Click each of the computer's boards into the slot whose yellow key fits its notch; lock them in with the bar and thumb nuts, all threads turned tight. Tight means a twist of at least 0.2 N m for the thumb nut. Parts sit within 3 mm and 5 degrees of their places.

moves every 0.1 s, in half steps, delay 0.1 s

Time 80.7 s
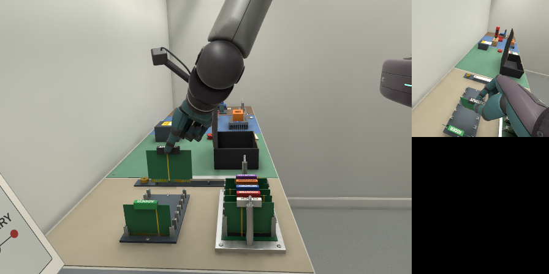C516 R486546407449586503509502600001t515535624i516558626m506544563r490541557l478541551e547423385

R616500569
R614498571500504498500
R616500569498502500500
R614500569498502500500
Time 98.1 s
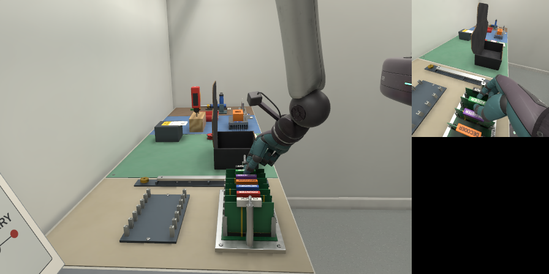C516 R524570422449586501510504599004t515534624i516561625m506545563r490543557l478541552e536440394

R502488502i500504501
R502480502504498499500
R504476501508494498500i500501500
R502480502508494498500t499499500i499498500m500499503r500499502l501500501
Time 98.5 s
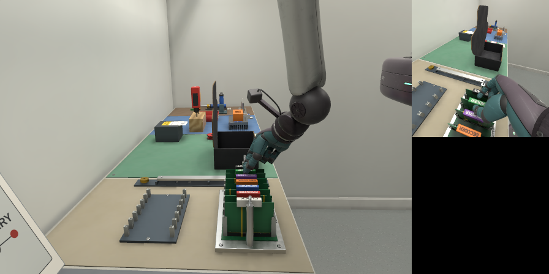C516 R524567422450586502509502600009t516531624i516565625m506545563r490543557l478541552e537438393

Rm500498507r500500504l501498505
R502496502502500500500i499499500m500499507r500498505
Rt500503500i500495500m500500508r500498507l501498506
hold
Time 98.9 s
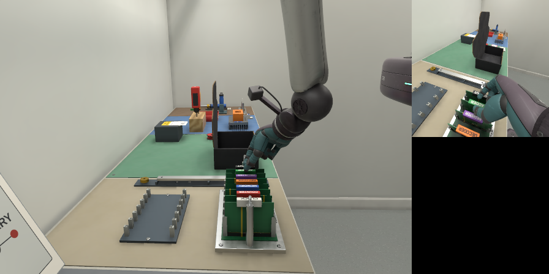C516 R524566422450587504508500600005t515532624i516561626m507544573r490540564l479539558e537437392

Ri501495500
Rt500503500i501495500
Ri500495500
Rt499503501i500495500
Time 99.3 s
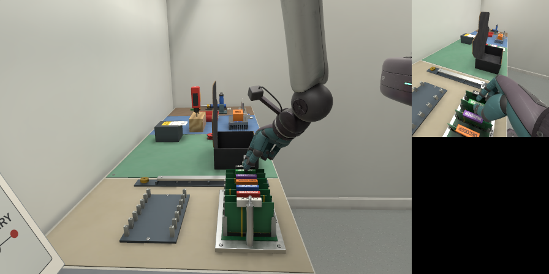C516 R524566422450587504508500600000t516535624i516555626m506544574r490540566l479539560e537437392

Rt499503501i500495500
Rt500504500
R502500502t500506500
R502508502t501505499i501495499
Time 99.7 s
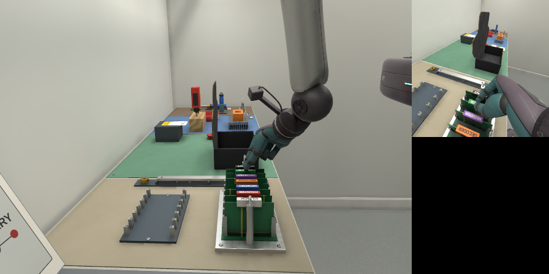C516 R524566422450587504508500600000t515540625i516552626m506544574r490540566l479539560e537437392

R502518502t502515494i503484494m500500498r500500498l500501498
R500522502t502519492i504480492m500500497r500500497l501500497
R500522500i503481491m500500497r500500497l501500497
R500526500t503530486i505470483m500500497r500500497l501500497
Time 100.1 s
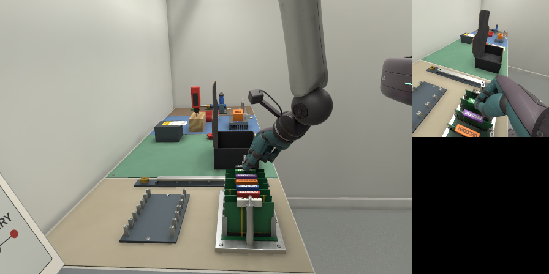C516 R524568422450586504508500600000t516541624i517550625m506544572r490540563l479539557e536439392

R502530500t504535482i508465479m500500497r500500497
Rm500500497r500500497l500500498
Rm500500497r500500497l500500498
Rm500500497l500501498
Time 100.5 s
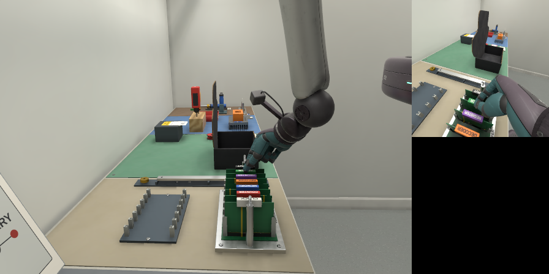C516 R524568423449586504508499600000t517542624i517550625m507544567r490540559l479539553e535440392

Rm500500497r500501498l500501498
Rm500500497r500501498
R498524500m500500497l500501499
R498508500m500501498r499501499l500501499
R498490500t503533482i507466479
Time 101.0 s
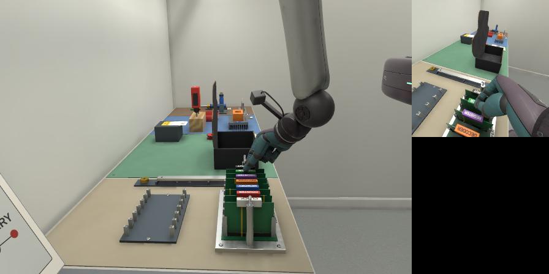C516 R524568423449586504507500600000t517542624i517550625m507544564r490541557l479541552e536440392

R500476500t501521489i504477488m500500502r500500501l500500501
R498462502t500499498i500502499m500499507r500499506l501498503
R490446512t500482500i498522501m500500508r500499505l500499504
R478442531t500481501i498520500m500500506l500499504
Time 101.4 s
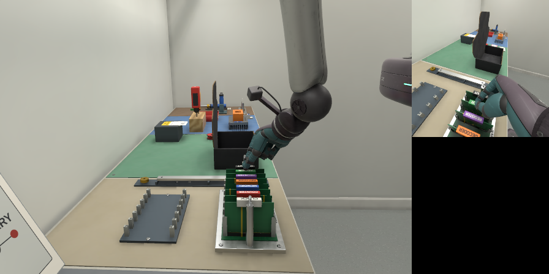C516 R523563423450587504507500600000t515538623i517556625m507544569r490540561l479539554e539433392

R455454558m500500502r500500502
R436474578m500500502r500500502
R422496591i500502500r500500502l501500502
R421510593500498500500m500500502r500500502
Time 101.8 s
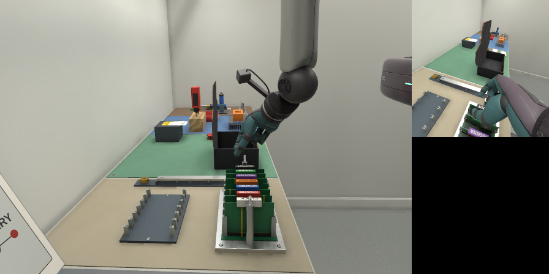C516 R515557432450587504508500600020t515523624i515571625m507544572r490540563l478539557e543427398

R424528591r500500502
R429546586l500500502
R436566576r500500501l500500501
R442580569
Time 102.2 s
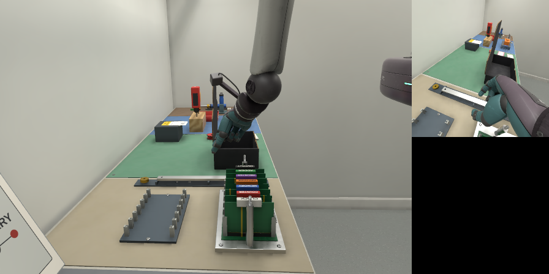C516 R502563447450587503507500600021t515522624i515571625m507544574r490540566l479539559e539436406

R456582554
R469578539
R484566522
R492552510
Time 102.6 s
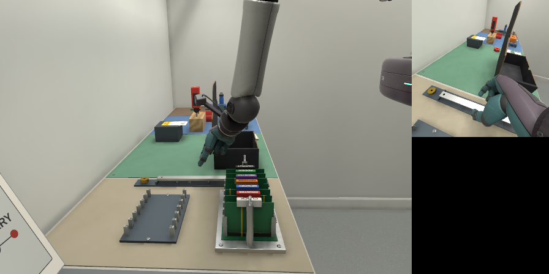C516 R493578457450587503507500600021t515522624i515571625m507544574r490540566l479539559e534450411

R498532502
hold
R502504502
hold
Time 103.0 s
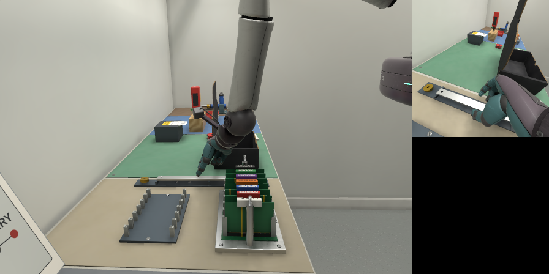C516 R493582457450587503507500600021t515522624i515571625m507544574r490540566l479539559e532454412

hold
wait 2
R502510502t500503500i500498500
R504524501t500507499i500494499m500500499r500500499l500500499
R504532501t500502500i500498500m500500501r500499500l501500500
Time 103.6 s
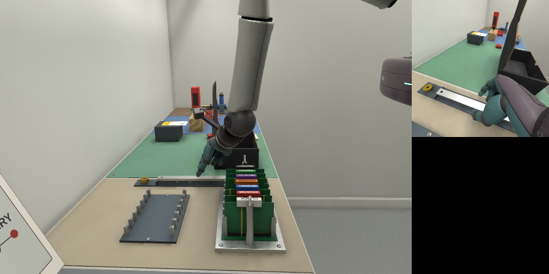C516 R493583457450587503507500600019t515524624i515570625m507544574r490540566l479539559e532455412

R502532502t500506499i500494499m500500499r500500499l500500499
R502520502t500498501i500502501m500500501r500500501l500500501
hold
hold
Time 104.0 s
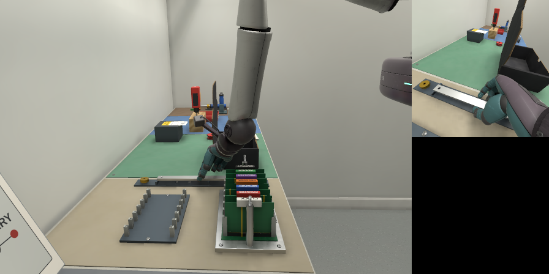C516 R493588458450587503507500600014t515527624i515568625m507544574r490540566l478539559e531460413

Rt500506500i500494500
hold
Rt500506500i500493500
Rt500505500i500494500
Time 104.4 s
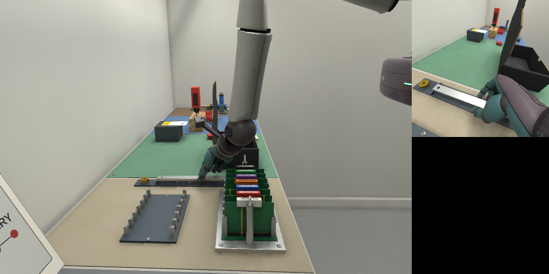C516 R493588458450587503507500600009t515530625i516564626m507544574r490540566l478539560e531460413

Rt500503499i500496499
Rt501508497i501492497m500500498r500500498l501500498
Rt501513495i502487495m500500497r500500497l501500497
Rt501514496m500500497r500500497
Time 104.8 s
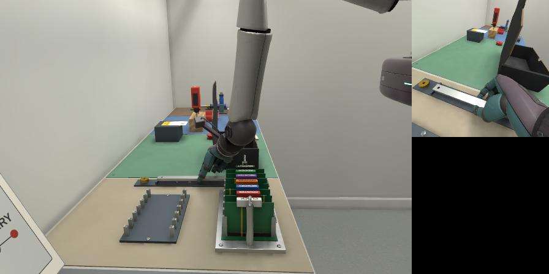C516 R493589458450587503507500600006t515531624i515562625m507544573r490540565l479539558e531460413

R500496500t501514496i502487496m500500497r500500497l501500497
R500484500m500500497r500500497
R502468500m500500497r500500497l500500498
R504450497500496500500m500500497r500500497l500500498
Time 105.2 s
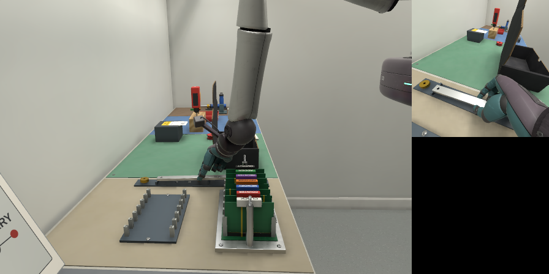C516 R493587457450587503507500600006t515532624i515562625m507544569r490540561l479539555e532458413

R502436491500490500500
R501414485500484500500m500500497r500501497l500501498
R502396479500478502500
R506384470500474502500m500500497l500501498
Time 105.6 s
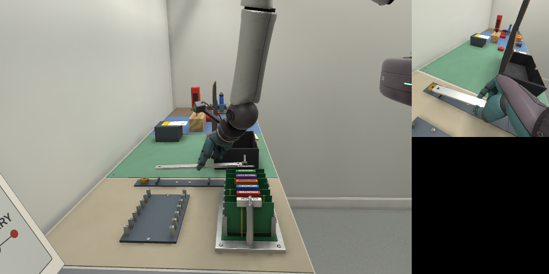C516 R493573455450587499499500600006t515532624i515562625m507544566r490541558l479540553e536445413

R513386461500470500500
R518412460500466500500m500501498r500501499l500501499
R521444461500460500500
R524470465500458500500
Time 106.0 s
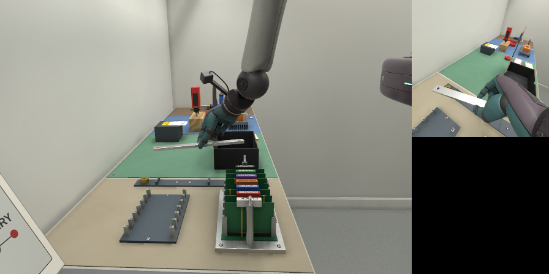C516 R496557447452587489476499597007t515532624i515562625m507545563r490541557l478541551e545429414

R525482464500456500500r499501499
R529488462498456500500
R531494459498454500500
R532496457498454500500
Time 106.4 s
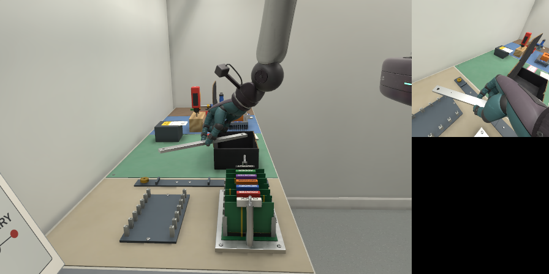C516 R501555440457587476452500587007t515532624i515562625m507545563r490542556l478541551e551425423

R534498454500454502500
R535498452498456502500
R535498452498456502500
R535498452498456500500
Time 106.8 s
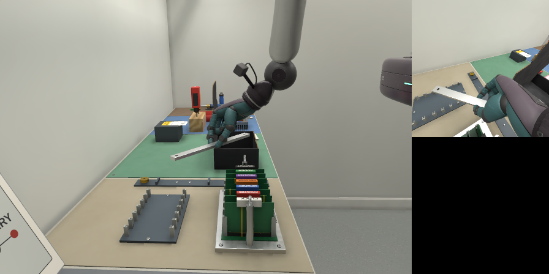C516 R506555433463587466433500574007t515532624i515562625m507545563r490542556l478541551e555425431

R534498454500456500500e520500527
R534500454500456500500e517500523
R534500454500454500500
R533498453500454500500
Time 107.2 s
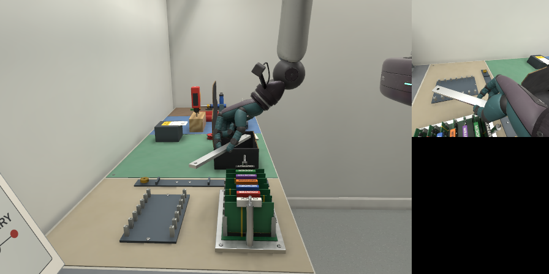C516 R512555423474587457414500551007t515532624i515562625m507545563r490542556l478541551e558425435

R533498453500456500500
R532498455500456500500
R530500457500456500500
R527502462500456500500
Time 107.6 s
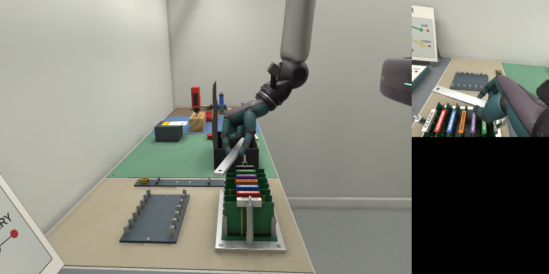C516 R518555415487587452404500526007t515532624i515562625m507545563r490542556l478541551e561425438

R524504467500460500500
R520508469498468500500
R519512472498478500500
R514520479
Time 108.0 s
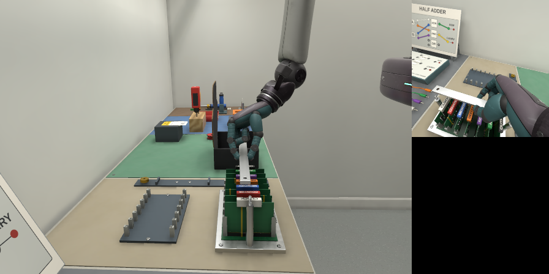C516 R521557410495587450400500509007t515532624i515562625m507545563r490542556l478541551e561427440

R509528486
R507524493500498500500
hold
hold
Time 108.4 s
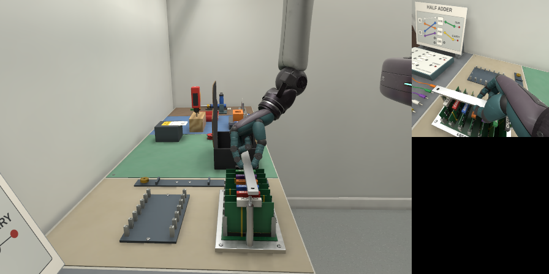C516 R522561409496586450400500507007t515532624i515562625m507545563r490542556l478541551e559431441

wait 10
R502500498500502500500
R502500498498504502500
R502502498496506503500
R502502500497506505500
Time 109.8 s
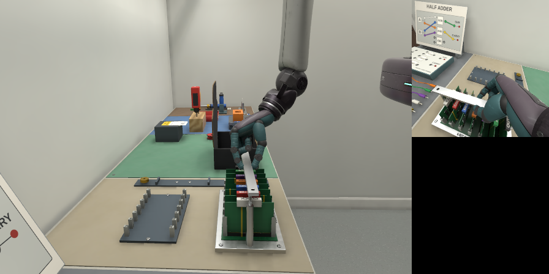C516 R522561409495586450400499509007t515532624i515562625m507545563r490542556l478541551e558431442

hold
hold
hold
hold
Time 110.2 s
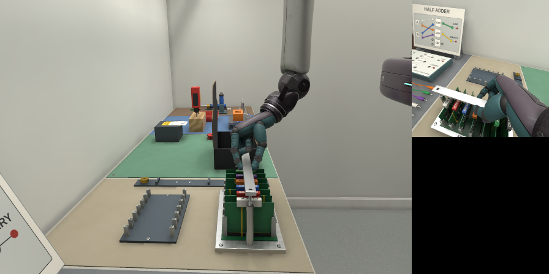C516 R522561409492586449401498511007t515532624i515562625m507545563r490542556l478541551e558432443

hold
hold
hold
R502500500
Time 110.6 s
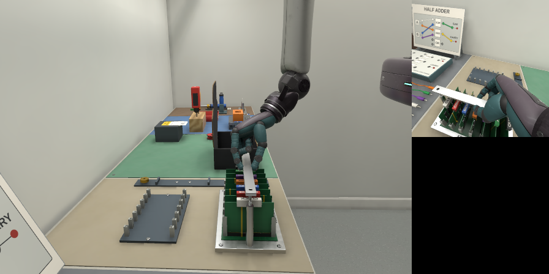C516 R522561409492586449401498511007t515532624i515562625m507545563r490542556l478541551e558432443

R502502500
R502504500
R502504500498500502500t503513496r500501500
R502504500
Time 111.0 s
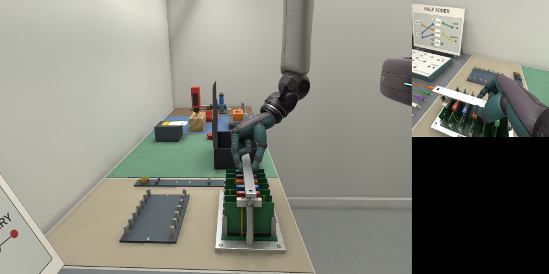C516 R522562409492586449401498511007t515532624i515562625m507545563r490542556l478541551e558433443

R502506500
R502508500
R502510500
R502512500
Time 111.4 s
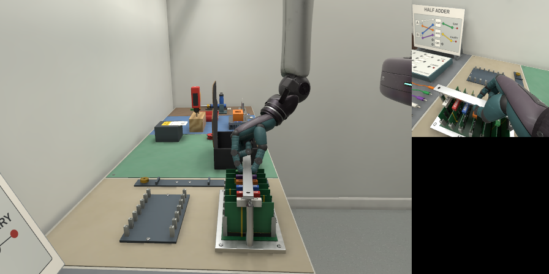C516 R522563408492585448401497511006t516532624i515562625m507545563r490543556l478541551e557435444

R502498500
Rt499512497
hold
hold
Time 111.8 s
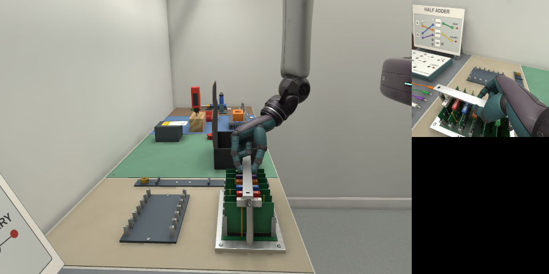C516 R522563409492585448401497511007t516532624i515562625m507545563r490543556l478541551e557435444

hold
hold
R502498502500496500500
R505498503500492500500
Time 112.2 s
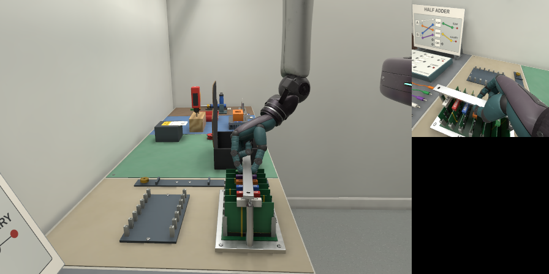C516 R522563408492585448401497511007t515532624i515562625m507545563r490543556l478541551e557435444

hold
R503498504
hold
hold
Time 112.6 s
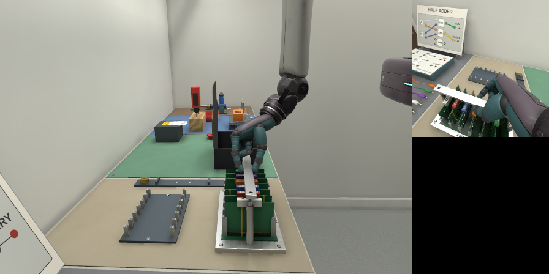C516 R522563409494585448400497507007t515532624i515562625m507545563r490543556l478541551e558434444

hold
hold
R502502498
R502506498
R502508498
